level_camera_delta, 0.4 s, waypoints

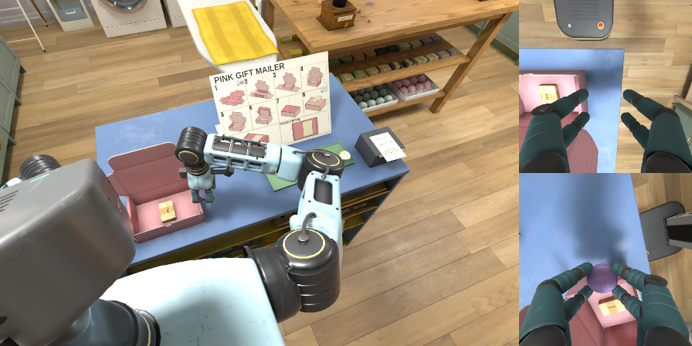R -146 729 417, 1 100 0, 2 0 -100, 23, tips 19 -24 130, 19 15 131, -19 17 131, -19 -26 131. L -412 689 302, 0 100 0, -94 0 -35, 46, tips 19 31 131, 19 -31 131, -19 -31 131, -19 31 131. Base. Camera 1627, 2 83 56, 100 -2 0

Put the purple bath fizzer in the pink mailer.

R424490491500461501485t500508498i500488494m500487495r500514496 L499500500500500500501t500500500i500499500m500500500r500500500 B500500500
